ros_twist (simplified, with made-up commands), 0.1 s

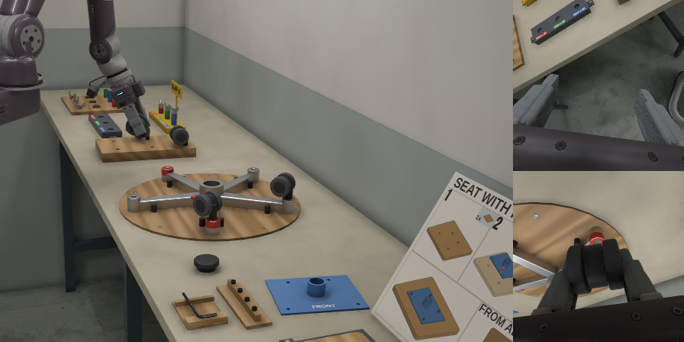R 371 -325 1009, 15 -38 -91, 94 35 1, 51. L 437 247 1070, 46 -50 -73, -88 -22 -41, 94. Base. Camera -1292 -1335 1549, 88 36 -32, 39 -92 4

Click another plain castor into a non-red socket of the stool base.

right_twist: {linear: {x: -0.220, y: -0.099, z: 0.008}, angular: {x: 0.02, y: 0.03, z: -0.47}}
right_gripper: {position: 0.041}
left_twist: {linear: {x: 0.002, y: -0.003, z: 0.000}, angular: {x: 0.00, y: 0.00, z: 0.00}}
left_gripper: {position: 0.094}
cmd_vel: {linear: {x: 0.000, y: 0.000}, angular: {z: 0.00}}
